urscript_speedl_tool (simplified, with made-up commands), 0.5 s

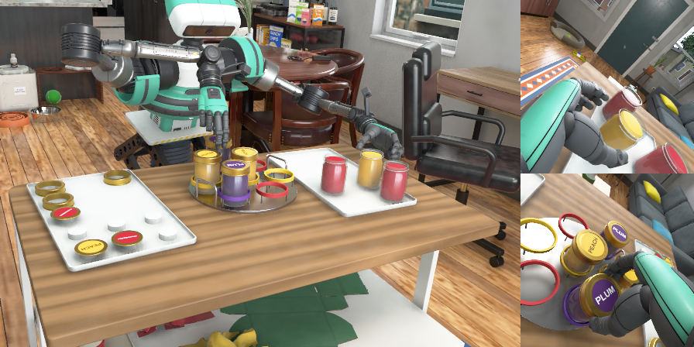R -85 463 1385, 0 100 -1, 24 -1 -97, 64, tips 15 8 124, 23 88 126, 6 87 126, -10 43 56, -22 42 51. L 356 488 1441, -42 24 -87, -90 1 44, 83, tips 15 2 124, 21 -96 126, 4 -95 126, -13 -96 122, -27 -95 107. Base. Camera 580, 2 37 93, 100 -6 0

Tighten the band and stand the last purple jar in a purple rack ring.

right: speedl(in_tool([0.001, 0.001, 0.020, 0.00, 0.00, 0.00]), a=5)
right: rq_move(124)
right: set_thumb([0.000, 0.000, 0.000])
right: set_index([0.000, 0.000, 0.000])
right: set_middle([0.000, 0.000, 0.000])
right: set_ring([0.000, 0.000, 0.000])
right: set_little([0.000, 0.000, 0.000])
left: speedl(in_tool([0.000, 0.000, 0.000, 0.00, 0.00, 0.00]), a=5)
left: rq_move(36)
left: set_thumb([0.000, 0.000, 0.000])
left: set_index([0.000, 0.000, 0.000])
left: set_middle([0.000, 0.000, 0.000])
left: set_ring([0.000, 0.000, 0.000])
left: set_little([0.000, 0.000, 0.000])
set_base([0.000, 0.000, 0.000])
